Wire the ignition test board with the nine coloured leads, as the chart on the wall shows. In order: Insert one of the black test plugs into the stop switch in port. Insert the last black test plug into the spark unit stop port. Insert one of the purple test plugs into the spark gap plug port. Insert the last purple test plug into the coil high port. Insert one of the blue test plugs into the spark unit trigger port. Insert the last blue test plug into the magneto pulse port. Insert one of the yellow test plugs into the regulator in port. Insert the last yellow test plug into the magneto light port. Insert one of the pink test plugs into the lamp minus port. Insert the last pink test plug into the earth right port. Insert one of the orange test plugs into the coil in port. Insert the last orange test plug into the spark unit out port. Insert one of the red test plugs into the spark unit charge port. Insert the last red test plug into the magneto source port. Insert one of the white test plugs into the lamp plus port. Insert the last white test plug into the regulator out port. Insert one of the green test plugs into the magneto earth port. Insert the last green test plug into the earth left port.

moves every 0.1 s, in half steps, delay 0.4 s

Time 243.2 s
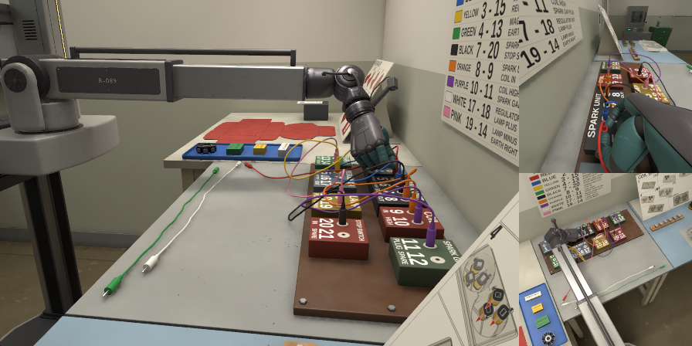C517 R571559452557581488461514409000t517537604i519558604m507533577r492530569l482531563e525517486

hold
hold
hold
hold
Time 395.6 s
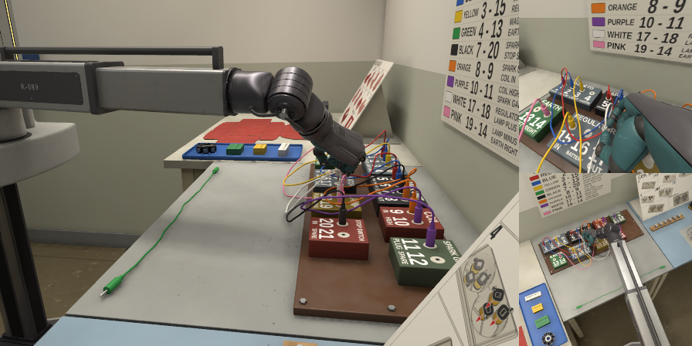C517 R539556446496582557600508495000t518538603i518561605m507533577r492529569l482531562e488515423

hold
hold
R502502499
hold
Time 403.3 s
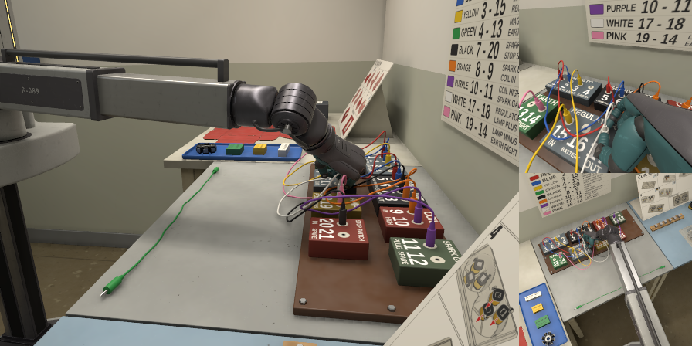C517 R539562446495582558599510495000t518536605i519557604m507533570r492529564l483531556e490520423

Rt499493500i498508501m499503511
Rt500495500i499505501r500501506
Rt501499499i500501500l500501506
Rt500501500
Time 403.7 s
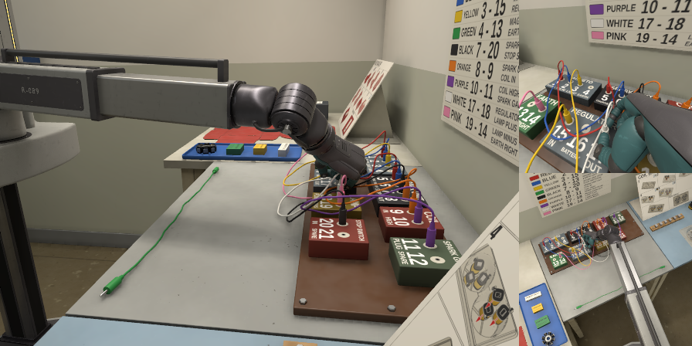C517 R540562446495582558599509495000t518535604i519560604m507534578r492530570l482531561e490520423

R499502498t500501500l500501504
R500504500
hold
hold
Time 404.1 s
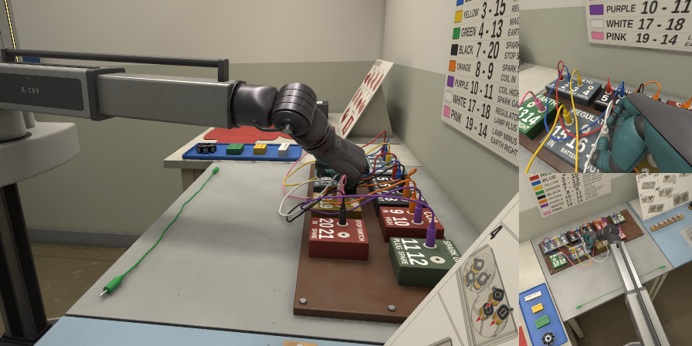C517 R540562446495582558599509495007t518529604i518566605m506536587r492531577l482531568e490520423

hold
R499480489
R500458480
R498442472
R499436470
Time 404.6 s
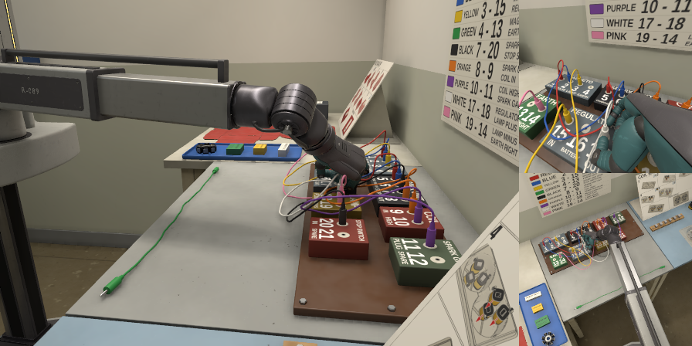C517 R540562446495582558599509495006t518530604i518565605m506536587r492531578l482532570e490520423

R499436474
R499444483
R500466491
hold
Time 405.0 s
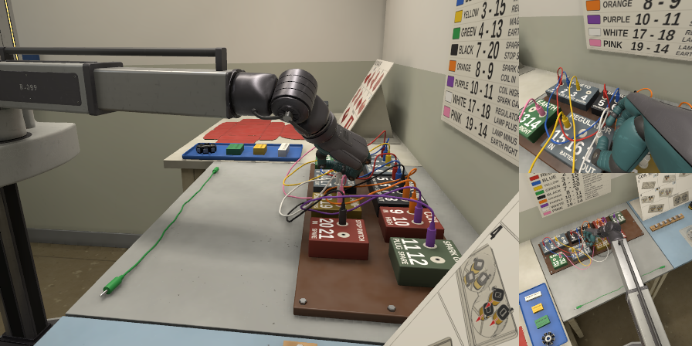C517 R539554443495582558599510495006t518530604i518565605m506536587r492531578l482532570e490514420

hold
hold
B499503500
B494513500
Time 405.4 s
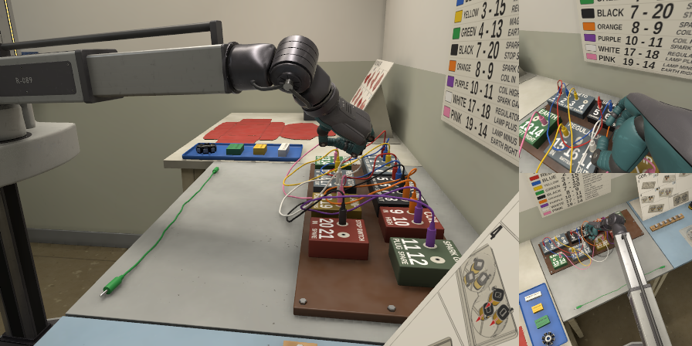C517 R539543439495582558599510495006t518530604i518565605m506536587r492531578l482532570e490504417

B487525500
B483532500
B484531500
B488523500
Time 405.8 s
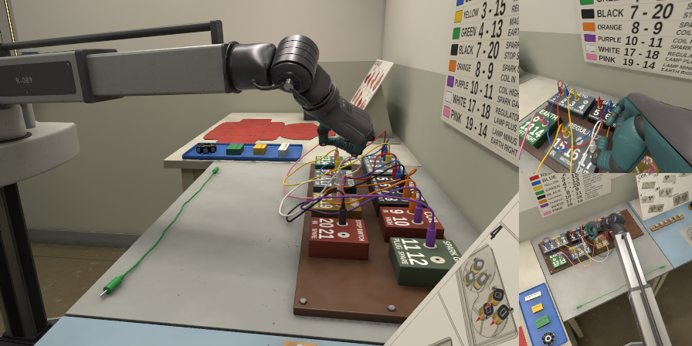C517 R539543440495581558599510495006t518530604i518565605m506536587r492531578l482532570e490504417

B494511500
hold
hold
hold
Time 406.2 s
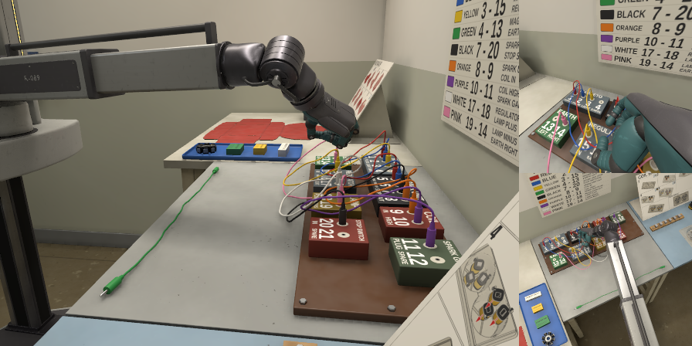C517 R535543455495582558599509495006t518530604i518565605m506536587r492531578l482532570e486504430

hold
hold
hold
R486500484492500502500
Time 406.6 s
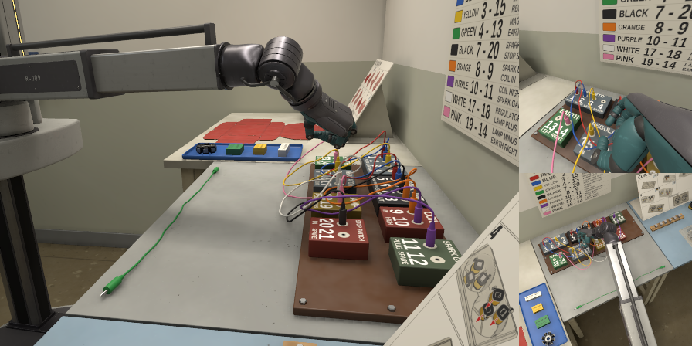C517 R534543455495581558599510495006t518530604i518565605m506536587r492531578l482532570e485504433

R468498468483500501500
R452498452475502503500
R441502443469502505500
R437508439465500505500
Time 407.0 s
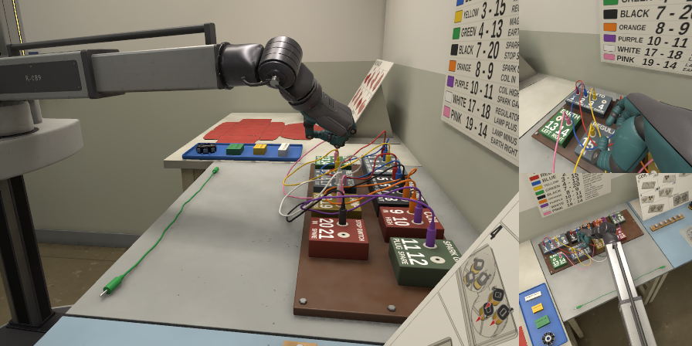C517 R534543455495582557599510495006t518530604i518565605m506536587r492531578l482532570e485504433

R433512436463500506500
R432516434463502506500
R430518433462502504500
R431520435462500504500
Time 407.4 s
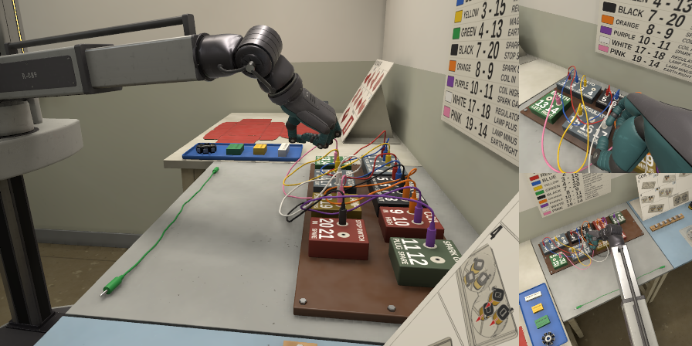C517 R523544444494591540599510491006t518530604i518565605m506536587r492531578l482532570e476500432

R431522437461500507500
R431522437461502507500
R429522436463502506500
R429522436463502506500
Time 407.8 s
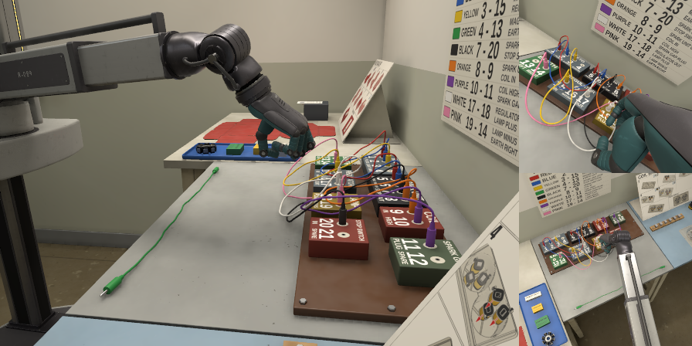C517 R508548428492599514599509487006t518530604i518565605m506536587r492531578l482532570e463499431

R430524438461502507500
R431524437461502507500
R431524437461502507500
R431524437461502507500
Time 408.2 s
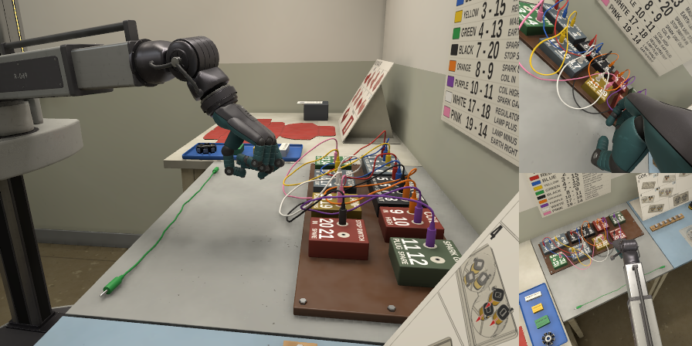C517 R493552413489599487598509484006t518530604i518565605m506536587r492531578l482532570e450502432

R430524438463502506500
R431522437463500506500
R431524437461500507500
R433526436462502504500
